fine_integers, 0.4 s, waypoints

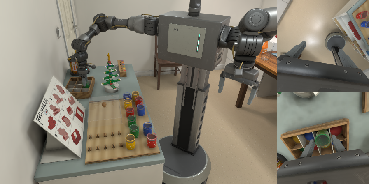R 349 -660 80, 0 0 -100, 78 63 0, 58. L 409 351 359, 0 0 -100, -19 -98 0, 110. Base. Camera 1195 443 801, -69 -50 -52, -58 81 -1
34881,-66012,7958,-13580,-28328,50,5772,40853,35087,35855,31256,-3006,-39,11000,0,0,0

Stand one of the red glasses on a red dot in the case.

36350,-60393,13012,-14959,-27446,-100,7172,40820,35111,35863,31252,-3007,-33,11000,-4,0,0
